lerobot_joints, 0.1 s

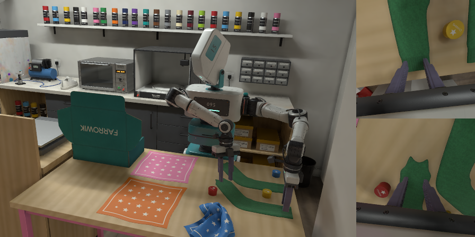R joints 108 -12 -113 76 -73 63 -133, 445 142 37, 14 10 -98, -58 82 0, 40. L joints 98 44 -109 57 -78 82 -79, 582 409 36, 1 1 -100, -100 -1 -1, 41. Torso joints 318. Base. Camera 1704 224 747, -92 -24 -32, -27 96 4
{"right_j1.pos": 108.1, "right_j2.pos": -11.9, "right_j3.pos": -113.3, "right_j4.pos": 75.8, "right_j5.pos": -72.7, "right_j6.pos": 62.8, "right_j7.pos": -132.5, "right_grip.pos": 31, "left_j1.pos": 98.3, "left_j2.pos": 44.2, "left_j3.pos": -108.9, "left_j4.pos": 56.7, "left_j5.pos": -78.1, "left_j6.pos": 82.1, "left_j7.pos": -78.9, "left_grip.pos": 32, "t1.pos": 318.3, "forward.pos": 0.0, "left.pos": 0.0, "turn_left.pos": 0.0}

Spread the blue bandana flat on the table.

{"right_j1.pos": 107.3, "right_j2.pos": -12.1, "right_j3.pos": -113.9, "right_j4.pos": 75.7, "right_j5.pos": -73.3, "right_j6.pos": 62.1, "right_j7.pos": -132.2, "right_grip.pos": 31, "left_j1.pos": 97.3, "left_j2.pos": 44.3, "left_j3.pos": -108.8, "left_j4.pos": 56.3, "left_j5.pos": -77.8, "left_j6.pos": 81.5, "left_j7.pos": -79.4, "left_grip.pos": 32, "t1.pos": 318.4, "forward.pos": 0.0, "left.pos": 0.0, "turn_left.pos": 0.0}
